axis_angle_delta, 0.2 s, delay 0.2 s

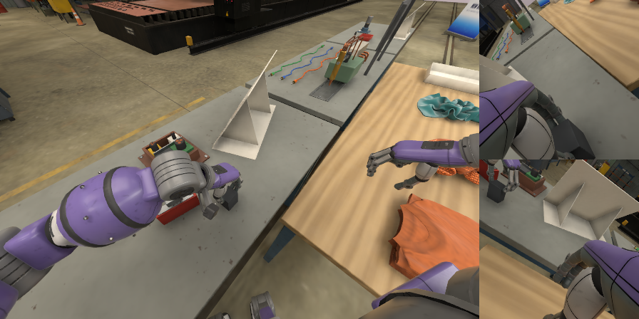R 241 -460 142, 0 0 -100, 91 42 0, 47, tips 15 16 124, 24 78 126, 6 78 125, -10 40 66. L 374 -68 62, 0 0 -100, -51 86 0, 39, tips 15 -19 124, 23 -73 125, 7 -73 125, -10 -40 64. Base. Head -19 50. Camera 147 -25 491, 61 -21 -77, -33 -95 0

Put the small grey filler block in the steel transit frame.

right thumb: 0.0 -0.1 0.0; index: 0.0 0.1 0.0; middle: 0.0 0.0 0.0; ring: 0.0 0.0 0.0
left position: 0.1 0.1 1.7; rotation: 0.06 0.16 0.98 1.5; gripper: 2.3; thumb: 0.4 -3.5 -1.2; index: -0.2 2.0 -0.5; middle: -0.1 1.7 -0.6; ring: 0.0 0.0 -0.4
base: 0.0 0.0 0.0
head: 0.1 -0.2
